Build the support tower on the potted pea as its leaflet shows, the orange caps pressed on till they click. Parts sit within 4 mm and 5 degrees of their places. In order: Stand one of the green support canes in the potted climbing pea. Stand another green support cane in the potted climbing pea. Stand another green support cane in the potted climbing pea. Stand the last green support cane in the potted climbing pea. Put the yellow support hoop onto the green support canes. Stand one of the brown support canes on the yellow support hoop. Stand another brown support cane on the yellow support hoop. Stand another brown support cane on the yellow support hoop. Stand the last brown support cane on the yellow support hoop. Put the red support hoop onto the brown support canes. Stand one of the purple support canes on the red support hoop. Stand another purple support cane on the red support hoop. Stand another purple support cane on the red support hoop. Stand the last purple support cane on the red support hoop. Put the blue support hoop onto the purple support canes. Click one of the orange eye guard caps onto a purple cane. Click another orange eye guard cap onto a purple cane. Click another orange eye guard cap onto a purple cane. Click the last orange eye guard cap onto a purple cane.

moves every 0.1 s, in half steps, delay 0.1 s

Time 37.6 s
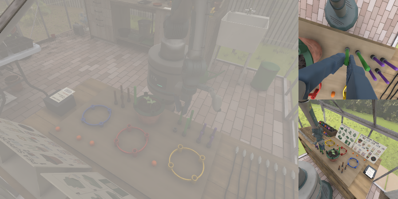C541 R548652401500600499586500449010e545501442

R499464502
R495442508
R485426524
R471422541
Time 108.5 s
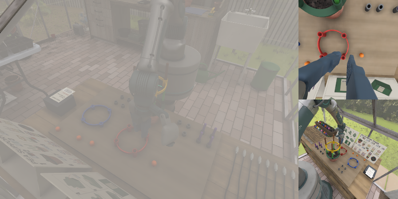C541 R499645359500600501572500430021e519517430

R500576500
R500556504
R500532504
R500518504
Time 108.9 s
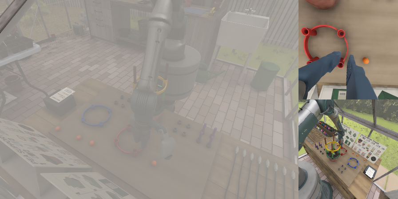C541 R499661358500600500572500430021e517527422

R501506503
hold
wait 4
R498496503
hold
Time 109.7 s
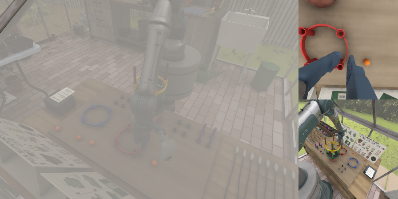C541 R499662358500600500572500430021e517528422

R500498504
hold
hold
R501512503
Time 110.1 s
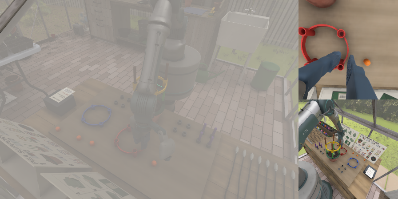C541 R499662359500600500572500430021e517528422

R503528502
R503540502
R501540503
R497530505
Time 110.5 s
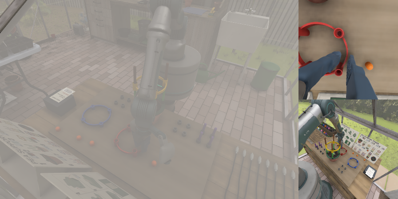C541 R500670359500600500572500430021e517532419

R497514505
R498504506
R500500504
R499498502
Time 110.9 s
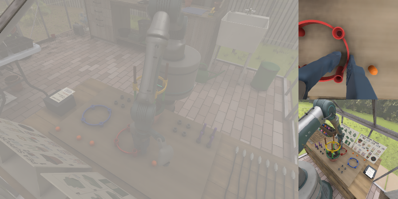C541 R499673359500600500572500430021e516535418

R499498502499500502478
hold
R501496503500500500500
hold
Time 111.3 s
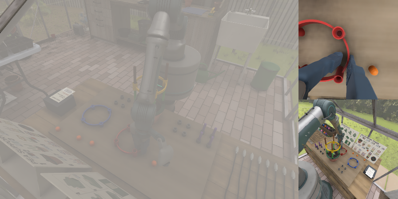C541 R499673359500600500572500430008e516535418

hold
hold
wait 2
R501474503
R501448503
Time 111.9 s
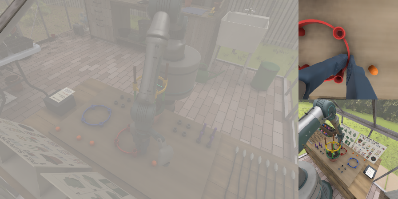C541 R499673359500600500572500430004e516535418

R501420503
R500404504
R497394505
R495394508
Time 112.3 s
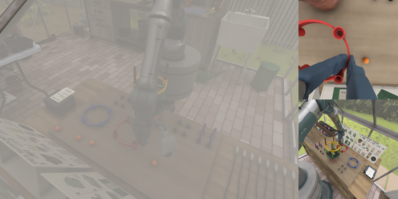C541 R499655359500600499572500430004e517525424

R492394512
R490394515
R484396521
R481398526
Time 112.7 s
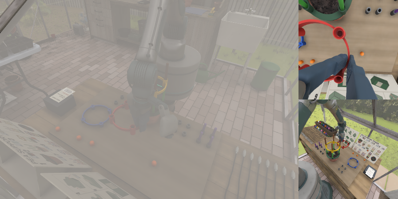C541 R497632362500600499572500430004e519512434

R486396522
R493394515
R501394510
R508396513
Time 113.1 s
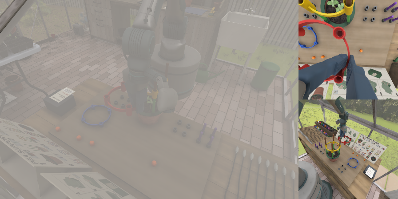C541 R494610365500600499571500430004e521502445

R520400527
R531410544
R544426562
R553442572
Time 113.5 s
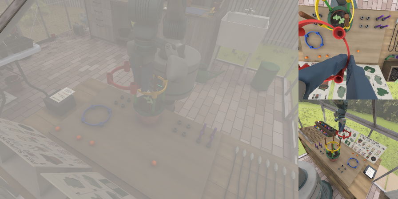C541 R500590372500600499571500430004e525493456

R558460580
R558472583
R557486582
R552498574
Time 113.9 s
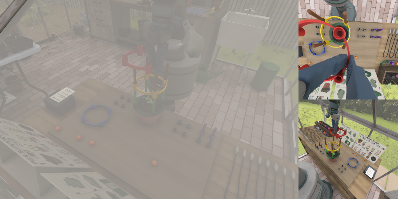C541 R512582389499600499572500430004e533485474

R536512552
R519522529
R507524512
R502516504
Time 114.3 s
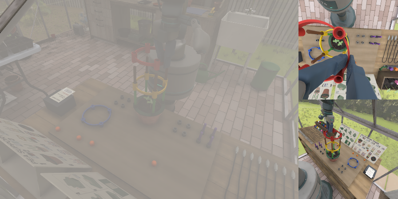C541 R519585399500600500572500430004e536482484

R501506503
hold
hold
hold
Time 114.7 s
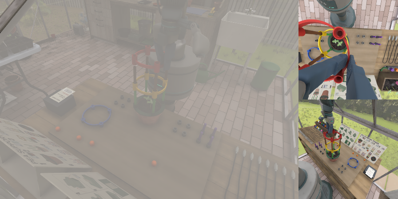C541 R519587399500600500572500430004e536482483

R500508507
R500518512500498500500
R499518509
R500514504
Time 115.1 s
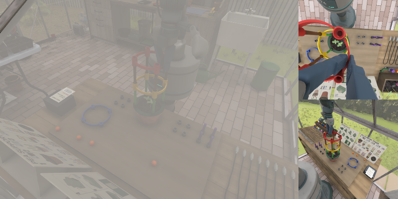C541 R519590400500600500572500431004e536482483

R501516503
R501516503
R500514504
R498510503
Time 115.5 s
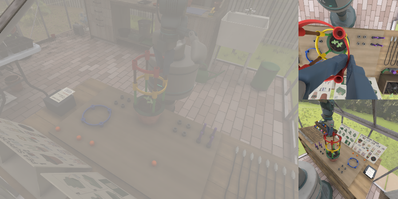C541 R519594400500600500572500431004e536483481

hold
R501500503
hold
hold
R501500506500500500514
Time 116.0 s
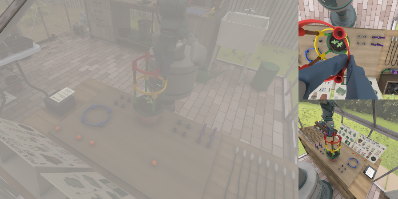C541 R519595399500600500572500431004e535483480

hold
R501500503
hold
R501494503
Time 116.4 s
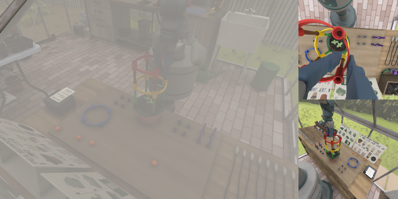C541 R519595399500600500572500431020e535483480

R503474502
R506454499
R513450494500498500500
R526462486500496500500
